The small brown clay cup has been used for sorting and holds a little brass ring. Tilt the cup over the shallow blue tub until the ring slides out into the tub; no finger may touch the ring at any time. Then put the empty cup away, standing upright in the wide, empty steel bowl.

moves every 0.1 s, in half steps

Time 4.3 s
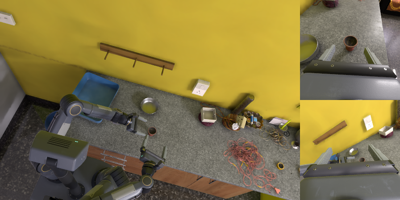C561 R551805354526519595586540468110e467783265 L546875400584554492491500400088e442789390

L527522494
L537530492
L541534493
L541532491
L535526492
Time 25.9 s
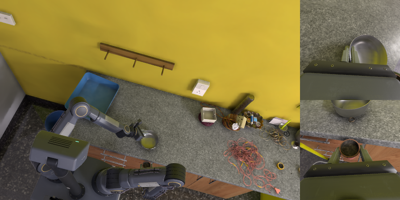C561 R550900347498559581600500503054e570790309 L549888397569567526547485413006e450797392

R501500504 L498498472
L498500464
R500498502 L498500462
R500498502 L497500460
L498498462
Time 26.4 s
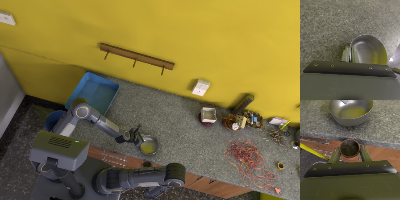C561 R551900348497559581600500503054e570790309 L549888388569567526547485413006e451797391

L497498466
L496498472
L498500480
L497500488
hold
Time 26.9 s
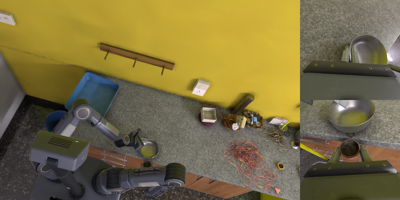C561 R551900348497559581600500503054e570790309 L549888383569567526547485413006e453797389

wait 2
L498498498
L499498496
L498498492
L497500488
L497500486
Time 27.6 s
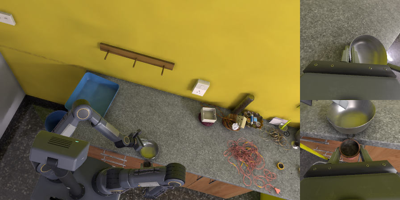C561 R551900348497559581600500503054e570790309 L549888381569567526547485413006e453797389

L499500484
L499498484
L499498484
L497498486
L497498488
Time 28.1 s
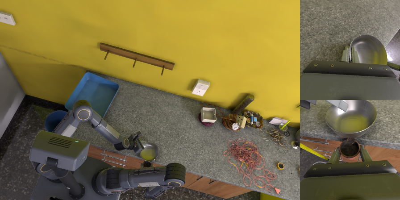C561 R551900348497559581600500503054e570790309 L549888378569567526547486413006e455797387

L498498492
L499498494
hold
hold
hold
L498494509
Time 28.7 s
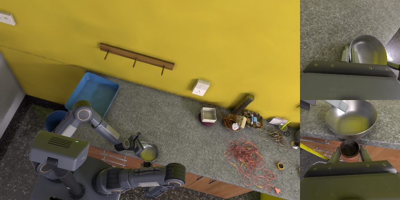C561 R551900348497559581600500503054e570790309 L549888377569567526547486413006e455797387

L497488525
L499480551
L498478576
L498480595
L498484605498500498500
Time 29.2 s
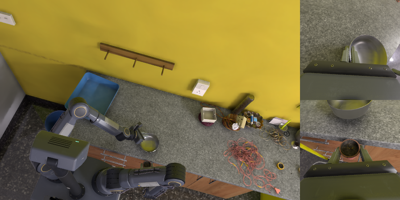C561 R551900348497559581600500503054e570790309 L549884394569567526547486413006e450795390

R497492495 L499488609
R496484491 L499494607498500500500
R495474487 L500494596498500500500e507500494
R495466487500498500500 L502492584e486526530
R494456489500496500500 L499496582e462558570
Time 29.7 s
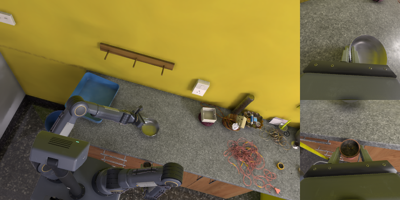C561 R550896345497559581600500503054e566785308 L550882417569568525547484413006e447795392

R493440495502494500500 L498500595498500498500
R495428503502492500500 L498502603
R494428518500490500500 L497506607498500498500
R493436534500486500500 L500508604
R491448553502482500500 L499512600
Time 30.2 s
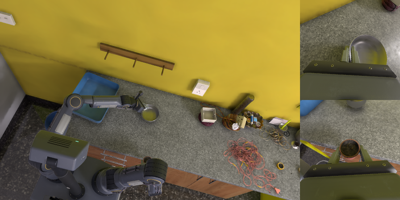C561 R549878350490559580599500513054e544768308 L550884446569568523547481414006e437820411

R491462563502480500500 L498516584500500500500
R489474570502480500500 L498518564
R488482566500482500500 L499516541
R490488557500484500500 L499512523
R492492547502486500500 L497508513500500498522
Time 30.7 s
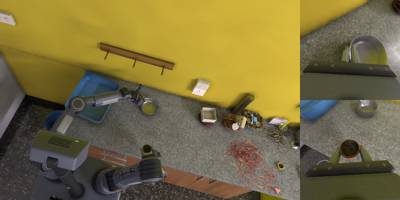C561 R547874367476559577596501529054e538765308 L550889459569568523547481414006e439834412

R494496530502492500500 L497502505
R495496515500496500500
R497496505
R498498500
hold
hold
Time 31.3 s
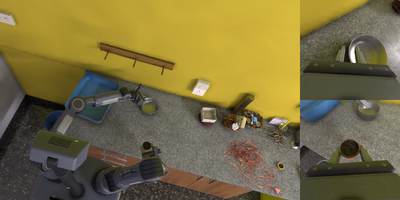C561 R546873370474559577595501532054e539765309 L550889460570568523547481414028e439835412

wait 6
L493488495
L486476493
L476460491
L469446488
L463422488
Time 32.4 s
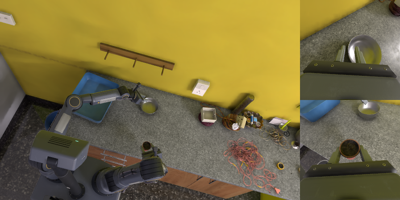C561 R546873370474559577595501532054e539765309 L546882458570568523547481414028e434828414

L454406485
R491494506502498500500 L439406483502500500500
R481492516502496500500 L422418480504498499500
R462486533500492498500 L406436480504496499500e409420485
R447480548500490498500 L397448479503494497540e405424478
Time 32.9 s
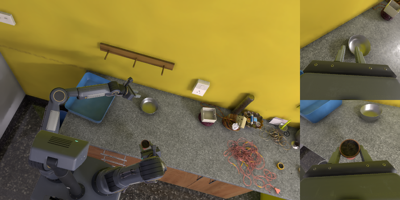C561 R543872373472559576594500534054e538765309 L530861454570567526548483414028e416809413

R432476562500486500500 L389458479505492497540
R427476567500484502500 L391464479506494499540
R424474572500484500500 L389464479506494499540
R425474571502484500500 L391466481506494499540
R424476572502484500500 L389468479506492499540
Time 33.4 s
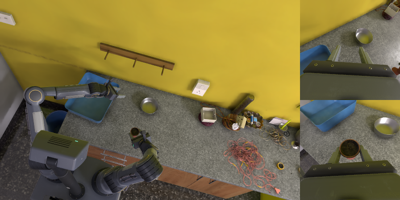C561 R527867389463559572589500545054e537764310 L504852450569564533553486417055e391792402

R424478572500484500500 L389468479506494499540
R424478572500484500500 L387468480508494498533
R424480572500484500500 L387470480508494498500
R425482571502484502500 L391472479506492499500
R425484571502484502500 L389472481506492499500
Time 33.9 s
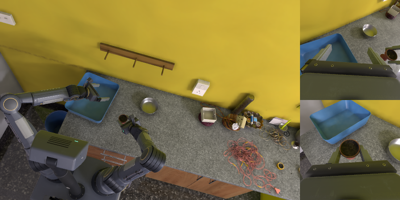C561 R505862410452559565581500559054e542767322 L473844444567561542559490420110e368783383

R424486574500484500500 L387472481508492500500
R425488571500484500500 L387472481508492500500
R427492571502484500500 L389472481508494498500
R429496569502484500500 L392474483508494498500
R427502569500484500500 L390472483508492498500
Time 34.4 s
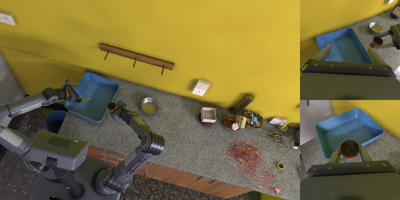C561 R486860429443559557571500571054e541772342 L444838439564558550564495423110e348786361

R427508569500484500500 L392472483508492500500
R431516568500484500500 L402474482508494500500
R434526565502486500500 L415478486506494501500
R444532555502488500500 L441484490504496499500e470536455
R456536542500490502500 L462488494504496499500e481524471
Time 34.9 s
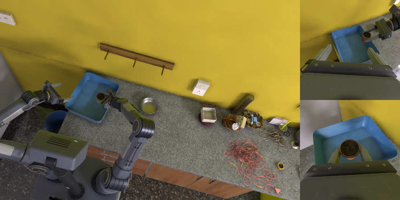C561 R468865446436559549561500580054e531781363 L421833435561555557569499427110e334798343

R475530526500494502500 L483492496e491512488
R489522515 Le497506497
R495510505
hold
R502496498500498500500
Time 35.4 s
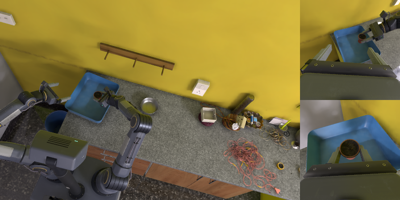C561 R463870451434559547559500581054e530786369 L419833435561554558569500428110e333800341

hold
R502498498
hold
hold
R503498497 L503498497
R505498497
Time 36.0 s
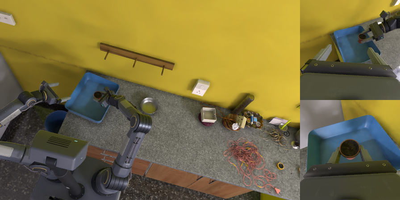C561 R464870451434559547558500582054e529785369 L419833435561554558569500428110e333799341

L503498497
hold
hold
R501498496512490491500
R501498496525478482500
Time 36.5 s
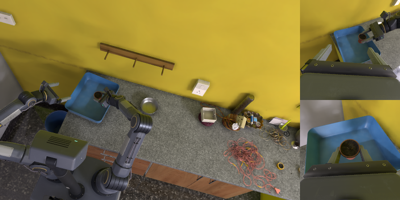C561 R464870450434559547554494584054e530786369 L419833435561554558569500428110e333799341

R502498498541464473500
R502500500552454464500
R502500498562446456500
R500498498569438450500
R499498496573436449500
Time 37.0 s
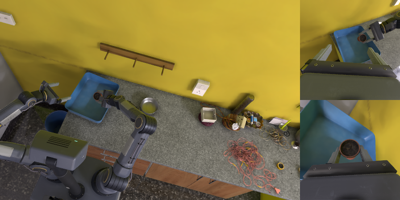C561 R464870451434559547502439579054e536789369 L419833435561554558569500428110e333799341

R502498498575436451500
R502498498577434450500
R502496500577434450500
R500496500578438452500
R500496498580440456500
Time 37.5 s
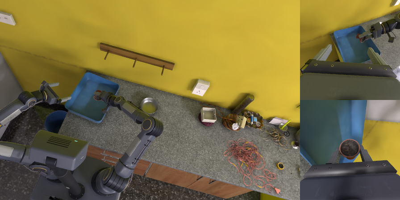C561 R464870451433556548445419517054e545797370 L419833435561554558569500428110e333799341

R500496498577446461500
R502496498574450463500
R500496498565458468500
R500496498560464473500 L502500498
R500494498549474479500
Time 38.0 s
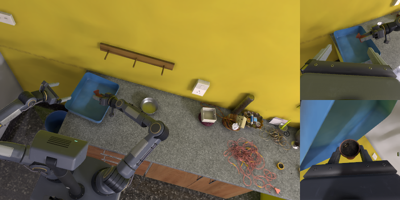C561 R463869451427546551431455443054e556810370 L419833435561554558569500428110e333799341

R500496498538482486500
R500496498521490491500
hold
hold
hold
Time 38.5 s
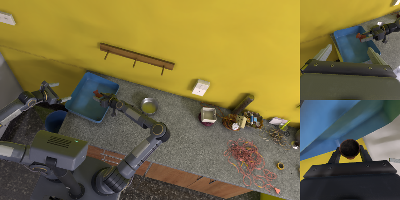C561 R463869451427543553433466434054e559814369 L420833435561554558569500428110e333799341

hold
hold
hold
R502498498484508510500
R502500498466520522500
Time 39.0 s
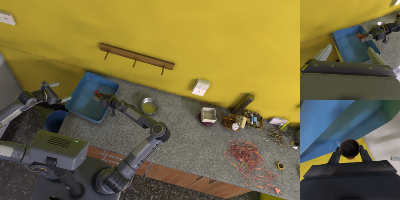C561 R464869451427544552432458440054e559814369 L420833435561554558569500428110e333799341

R500500498446532532500
R500500498433540539500
R502498498424546545500
R503500497418552548500
R503500497416554549500
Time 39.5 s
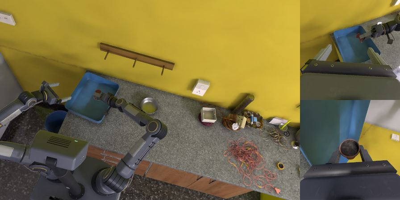C561 R464870451429550550447416508054e552804370 L420833435561554558569500428110e333799341

R501500496415558549500
R502500498418558548500
R502500498418560548500
R502500498424558545500
R502498498429556542500
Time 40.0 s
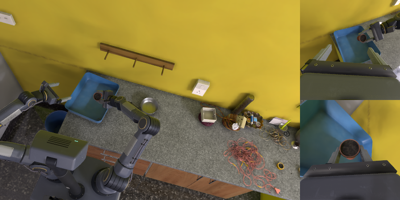C561 R464870451432556548505439579054e540792370 L420833435561554558569500428110e333799341

R502498498442548533500
R503498497451540529500
R511492495462534523500
R525486494472530520500
R549474491479530517500
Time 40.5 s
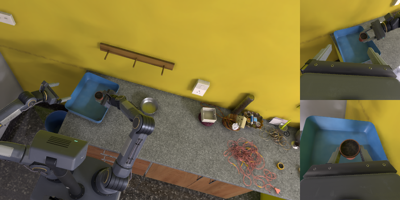C561 R467868450435559549543476587054e533786367 L419833435561554558569500428110e333799341

R574464490483534514500
R591458486485534514500
R601460486486536513500
R612466486488538513500
R612474486490536510500
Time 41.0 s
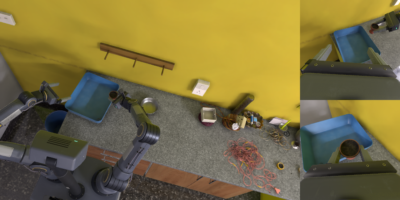C561 R492859447446558560571493570054e538777353 L420833435561554558569500428110e333799341

R612480486490536510500
R615486485492536510500
R615496485495532507500
R617506485498528502500
R617514485500526500500
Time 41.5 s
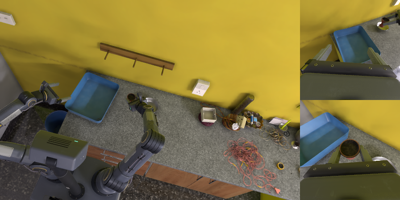C561 R518858444459559570587500550054e542773343 L420833435561554558569500428110e333799341

R613522484500526500500
R611532484500524500500
R603538486500522498500
R589542487500520498500
R569538489502516500500
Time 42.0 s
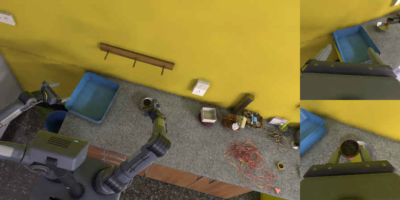C561 R547867441476559577595500530054e550777340 L420833435561554558569500428110e333799341

R545528492502512500500
R527518494500508500500
R511508495
R505502497
hold
hold
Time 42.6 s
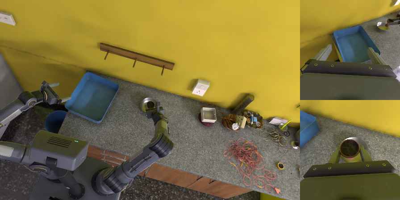C561 R552871440480559578597500525054e553780340 L420833435561554558569500428110e333799341

hold
hold
hold
R498496500
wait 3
R501504504
R500510510
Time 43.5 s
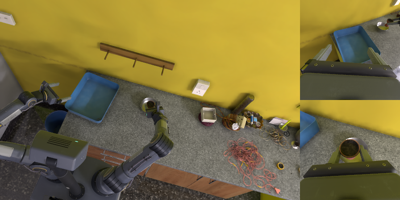C561 R552871441480559578597500525054e553780341 L420833435561554558569500428110e333799341

R503522522e519524520
R504532528
R506542527
R502544520
R500536510
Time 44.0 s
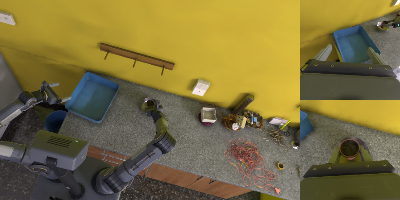C561 R553881448479559578597500525054e558788347 L420833435561554558569500428110e333799341

R501528504
R500518500
R500514498
hold
R500502498
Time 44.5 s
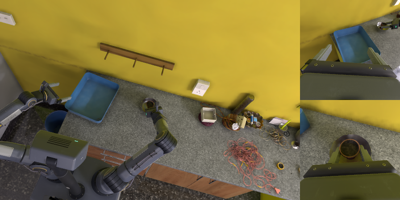C561 R553885448480559578597500525054e561792349 L420833435561554558569500428110e333799341

hold
hold
R500500498500500500516
hold
hold
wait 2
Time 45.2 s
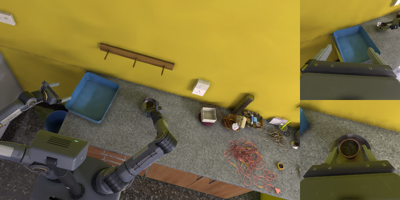C561 R553885448480559578597500525070e561793349 L420833435561554558569500428110e333799341

hold
R501492496
R502482491
R504462481
R506440470
R509420457500500500540
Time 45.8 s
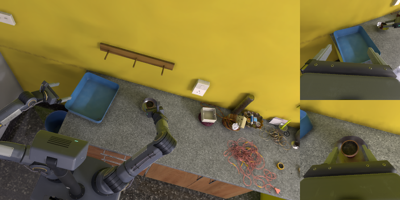C561 R554880446480559578597500525070e558787345 L420833435561554558569500428110e333799341

R513410446
R514416444
R512430450
R510446461
R506464472
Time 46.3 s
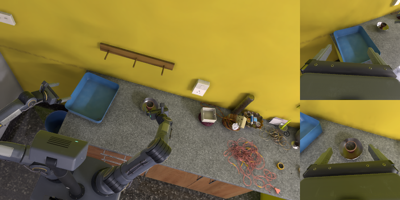C561 R557859432480559578597500525110e548773331 L420833435561554558569500428110e333799341

R505480485
R501492494
hold
hold
hold
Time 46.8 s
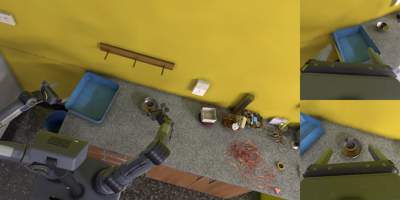C561 R558857431480559578597500525110e547771329 L420833435561554558569500428110e333799341

hold
hold
hold
hold
hold
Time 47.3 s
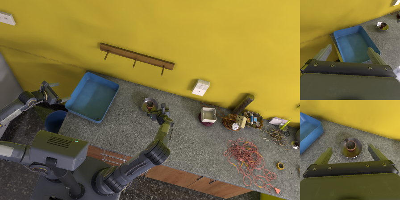C561 R558857431480559578597500525110e547771329 L420833435561554558569500428110e333799341

done
